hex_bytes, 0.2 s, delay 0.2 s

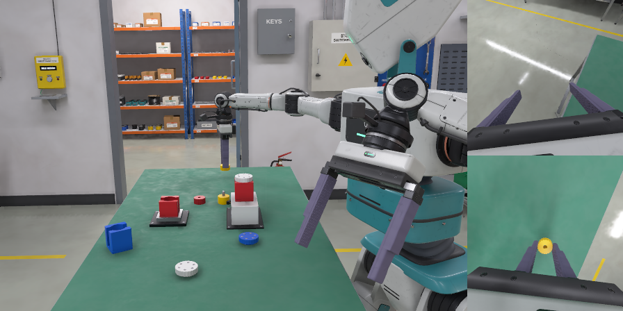R -43 462 1726, 0 100 0, -14 0 99, 38. L 147 298 589, -44 84 -32, -59 0 81, 128. Base. Camera 521, 0 24 97, 100 2 0

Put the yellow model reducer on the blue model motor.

8B761C70F7E77EBA31C9E800800800800800800000800800800
